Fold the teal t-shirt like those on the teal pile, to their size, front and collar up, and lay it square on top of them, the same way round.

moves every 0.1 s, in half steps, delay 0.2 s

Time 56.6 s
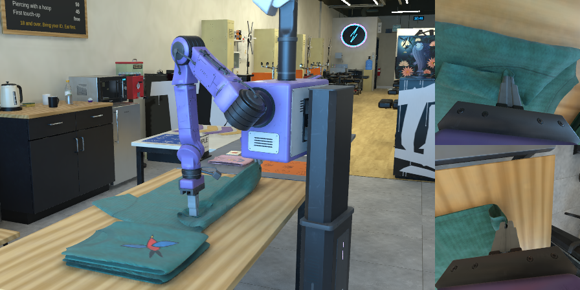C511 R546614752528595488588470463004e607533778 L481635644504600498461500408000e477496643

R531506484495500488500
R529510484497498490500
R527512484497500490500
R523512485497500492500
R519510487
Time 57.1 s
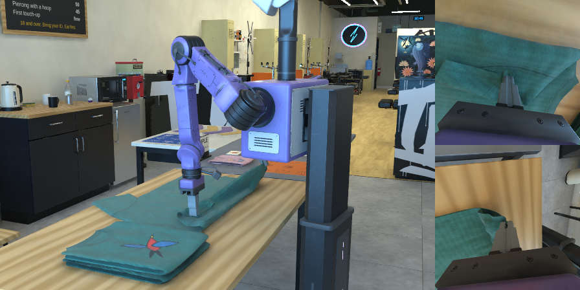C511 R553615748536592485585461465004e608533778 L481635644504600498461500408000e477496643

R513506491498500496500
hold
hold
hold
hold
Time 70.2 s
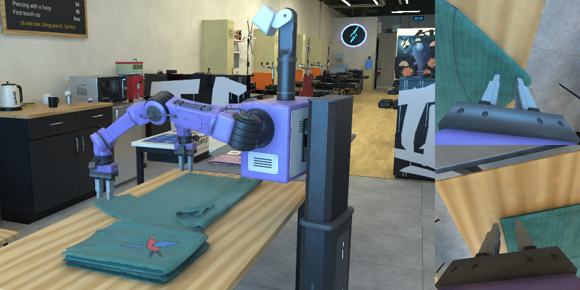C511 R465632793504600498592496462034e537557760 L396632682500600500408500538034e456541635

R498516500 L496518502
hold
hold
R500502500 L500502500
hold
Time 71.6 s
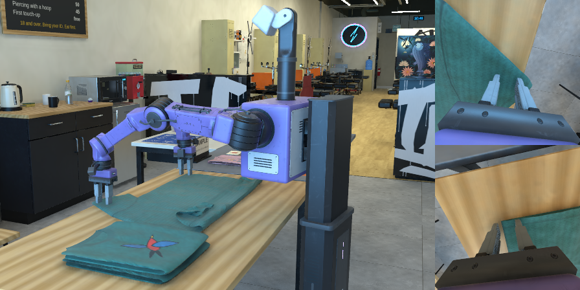C511 R464636794504600499592496462034e535561758 L394636682500600500408500538034e456546636

R500504500 L500508500
hold
R500504500
hold
hold
hold
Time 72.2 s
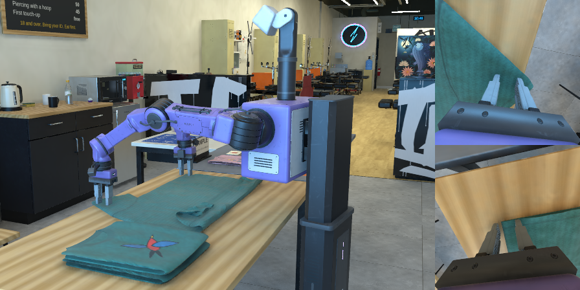C511 R464637793504600499592496462034e534562757 L394637682500600500408500538034e456547636

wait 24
R500504500 L502508498
R504504498 L506506496
R508506497 L510506495
R512506497 L514508495
R510504497 L512508495
R508504499
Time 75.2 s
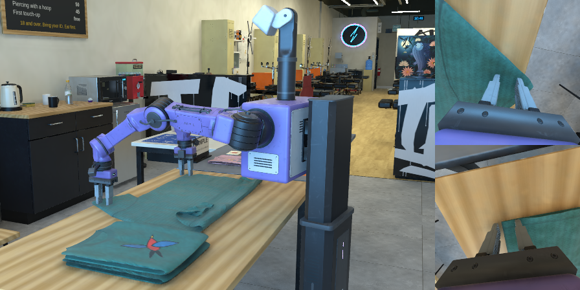C511 R465637793504600499592496462034e536561759 L395637682499600500408500538034e456546636

L504506498
hold
R500506500
hold
hold
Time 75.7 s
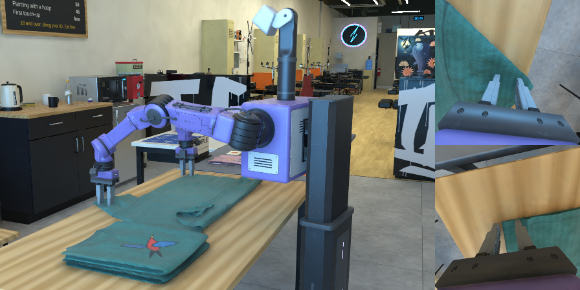C511 R466637793504600499592496462034e538559761 L396636681499600500408499538034e456544635

hold
R502506500498502500494 L502508498498500500494
R504506498 L504508498
R504506498500500500494 L506508498500500500494
R504506498500500500500 L506508498
R502506498500500500494 L506508498500500498494
hold
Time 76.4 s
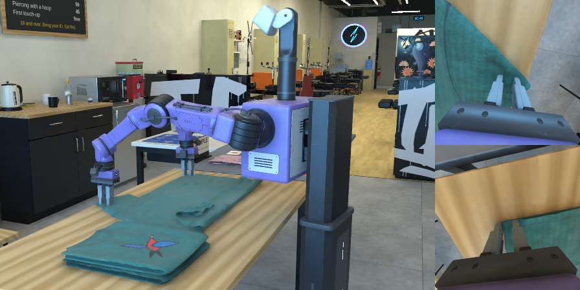C511 R467637792504600498592496461023e538559761 L397637681499600500408499538022e456544635

R500506500500500500494 L502508498498502498494
hold
R498508502500500500496 L500508500500500500497
hold
R498508502500500500497 L500508500500500500497
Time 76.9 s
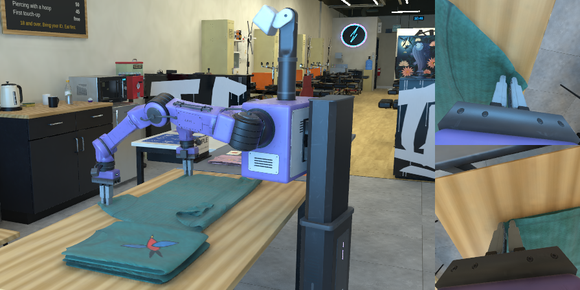C511 R467637792504600498592496461011e539559762 L398637681500600500408500539011e456543635

hold
hold
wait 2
R498508502500500500504 L498508500500500498504
R498506502 L500504500500500500500
R500502502502500502500 L500494500
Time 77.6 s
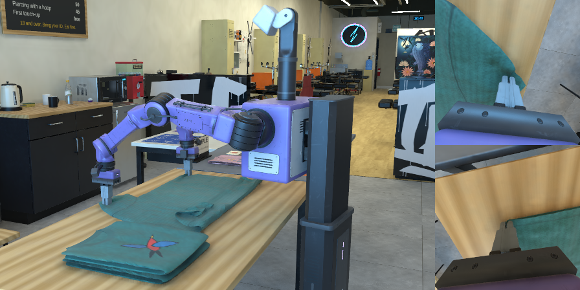C511 R467636792504600498592496461002e539559762 L398637681499600500408499539003e456543635

R500496500502498504500 L500482500502500502500
R500490500503500508500 L502470500502500504500
R502484500503500510500 L504460498503500508500
R504478498503500510500 L508454497503500510500
R506476498503500510500 L510450495503498510500
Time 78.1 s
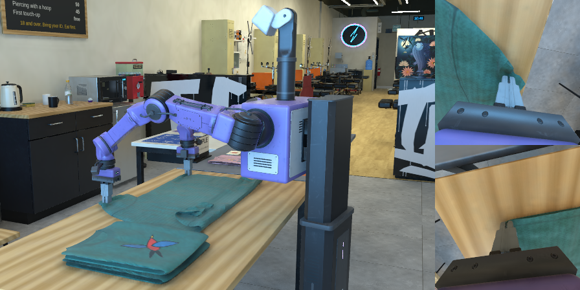C511 R467636792501600500592499461003e541557764 L398634681498600501408498539003e456540634

R506476496505500510500 L514450493503500510500
R508478497505500512500 L517450491505500510500
R510476497505500512500 L523450489505500510500
R512476495505500512500 L527448490505500510500
R514474493505500512500 L531448488503500510500
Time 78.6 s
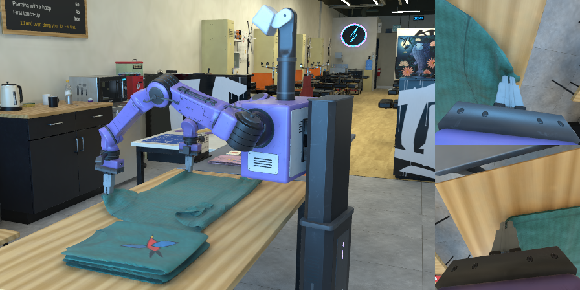C511 R468631792494600503592507461003e548552769 L400624680490599504408490539003e459527631

R516476493505500512500 L533450486503500510500
R518476493505500514500 L537452484505500512500
R521480491505500514500 L541454483505500512500
R521480491505500514500 L545456481505500512500
R523482489505500512500 L547458479505500512500
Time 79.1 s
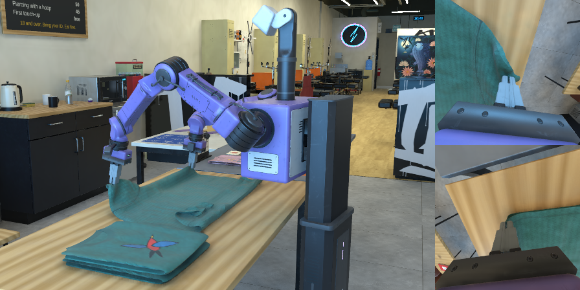C511 R471627791485599507591517462003e558548774 L406614677483598507410481538003e466513626

R523482491505500512500 L549462479505500510500
R525484490505500512500 L551466479503500510500
R525486490505500512500 L554470477503500510500
R525488490505498512500 L554474477503500512500
R525490490503500512500 L554478477505500510500
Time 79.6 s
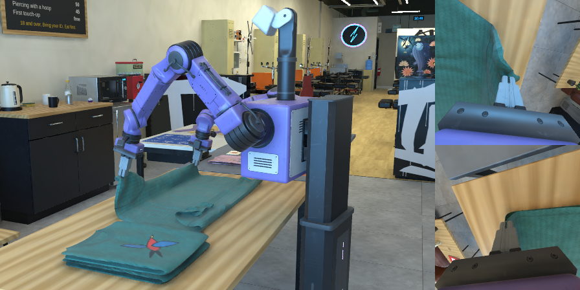C511 R476623789476596510589526463003e568545777 L416606673474596511411472537003e476501622

R525490490503500512500 L552482477505500510500
R525494490503500512500 L551486479505498510500
R523496489505500510500 L549490479503500510500
R523496491505500510500 L547492481503500508500
R521496491503500510500 L545496481503500508500
